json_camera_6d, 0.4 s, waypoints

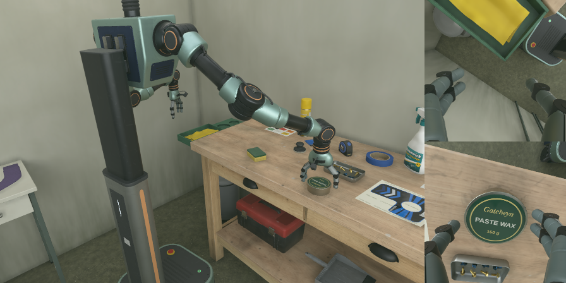R 432 159 1222, 14 85 50, -81 -19 55, 107, tips 0 -63 145, 12 62 146, -12 62 146. L -219 -174 1863, 6 91 41, -26 41 -88, 92, tips 0 55 146, 12 -54 146, -12 -54 147. Base. Camera 710, -6 -91 -41
{"right": {"position": [0.432, 0.159, 1.222], "rotation": [-0.564, 0.485, -0.668, -0.814, -0.192, 0.548], "gripper": 0.107, "thumb": [0.000, -0.063, 0.145], "index": [0.012, 0.062, 0.146], "middle": [-0.012, 0.062, 0.146]}, "left": {"position": [-0.219, -0.174, 1.863], "rotation": [0.964, 0.049, -0.260, -0.257, 0.410, -0.875], "gripper": 0.092, "thumb": [0.000, 0.055, 0.146], "index": [0.012, -0.054, 0.146], "middle": [-0.012, -0.054, 0.147]}, "base": [0.000, 0.000, 0.000]}

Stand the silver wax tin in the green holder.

{"right": {"position": [0.432, 0.165, 1.225], "rotation": [-0.564, 0.485, -0.668, -0.814, -0.190, 0.549], "gripper": 0.105, "thumb": [0.000, -0.060, 0.145], "index": [0.012, 0.059, 0.147], "middle": [-0.012, 0.059, 0.147]}, "left": {"position": [-0.219, -0.174, 1.862], "rotation": [0.964, 0.049, -0.261, -0.257, 0.409, -0.875], "gripper": 0.092, "thumb": [0.000, 0.055, 0.146], "index": [0.012, -0.054, 0.147], "middle": [-0.012, -0.054, 0.147]}, "base": [0.000, 0.000, 0.000]}
